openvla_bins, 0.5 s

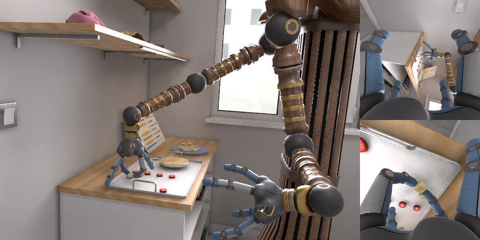R -221 257 1340, -4 98 18, -78 -14 60, 29, tips 0 -24 162, 135 0 166, 0 25 163, -134 0 167. L 132 241 890, -85 13 52, -48 -61 -63, 195, tips 0 110 179, 110 0 179, 0 -110 179, -110 0 179. Base. Camera 512, 5 -99 -16

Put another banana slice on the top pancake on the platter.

129 107 125 128 128 128 34 128 128 128 128 128 128 128 128 128 128 128 128 128 128 128 128 128 128 255 128 128 128 128 128 128 128 128 128 128 128 128 128 128 128
